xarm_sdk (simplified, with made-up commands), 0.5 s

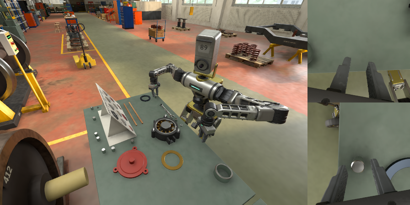R 183 -383 34, -2 17 -99, 99 10 0, 40. L 359 270 127, 0 0 -100, -46 -89 0, 28. Base. Camera 931 532 774, -51 -64 -58, -78 62 0
right.set_servo_cartesian([182.8, -382.7, 34.0, 180.0, -9.8, 96.0])
right.set_gripper_position(309)
left.set_servo_cartesian([359.2, 270.0, 126.5, -179.7, -0.1, -27.2])
left.set_gripper_position(216)
base.move(0.0, 0.0, 0.0)

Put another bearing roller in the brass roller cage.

right.set_servo_cartesian([182.8, -382.7, 33.3, 179.9, -9.8, 96.0])
right.set_gripper_position(139)
left.set_servo_cartesian([359.1, 270.0, 126.5, -179.7, -0.1, -27.2])
base.move(-0.2, 0.0, 0.0)
